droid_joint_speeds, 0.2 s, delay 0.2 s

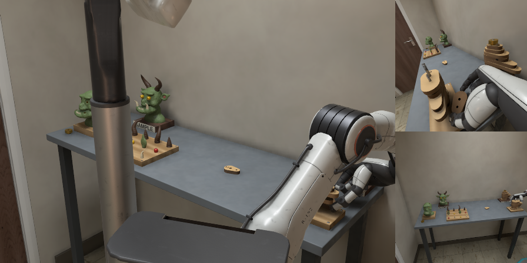R joints 36 39 78 21 103 -93, 614 -138 898, -31 64 -70, 90 43 -1, 45, tips 22 19 176, 22 110 178, 9 61 96, -14 58 86, -30 57 78. Torso joints 384. Base. Camera -558 -133 1513, 89 30 -35, 31 -95 -1

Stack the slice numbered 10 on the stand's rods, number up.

[0.06, 0.17, -0.42, -0.16, 0.28, 0.04, 0.78, 0.000, 0.000, 0.000, 0.000, 0.000, 0.000, 0.000, 0.003, -0.008, 0.000, 0.004, -0.005, -0.001, 0.003, -0.005, 0.000, 0.000, 0.000, 0.00]
